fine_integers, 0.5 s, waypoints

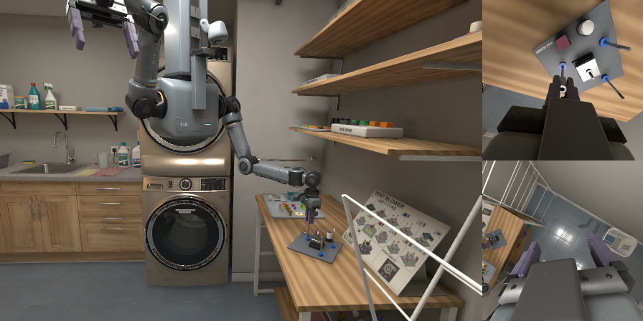R 508 -500 1645, 43 0 -90, 0 -100 0, 94. L 531 354 1007, 0 0 -100, 87 -49 0, 14. Base. Camera 1111 -683 1515, -71 68 -19, 69 72 3
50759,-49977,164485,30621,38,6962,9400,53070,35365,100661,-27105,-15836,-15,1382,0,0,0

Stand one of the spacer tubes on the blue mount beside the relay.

50757,-49978,164492,30623,38,6962,9400,53091,35342,94644,-27124,-15845,67,49,26,10,1
